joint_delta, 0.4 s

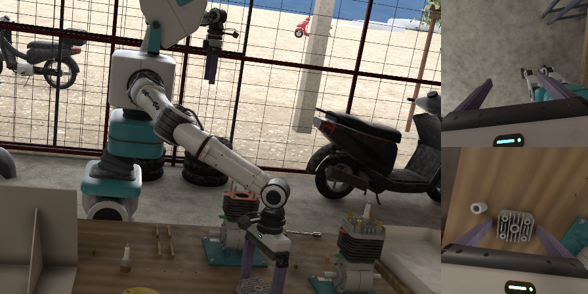R joints 64 80 -88 56 -80 68 -43, 360 -681 17, -1 0 -100, -29 96 0, 124. L joints -8 127 40 111 -44 99 -139, 324 299 416, 0 0 -100, 0 -100 0, 128. Torso joints 393. Base. Camera 4 -1716 638, 19 95 -24, 98 -16 14

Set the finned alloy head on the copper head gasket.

R498498500499501497500460 B500500500
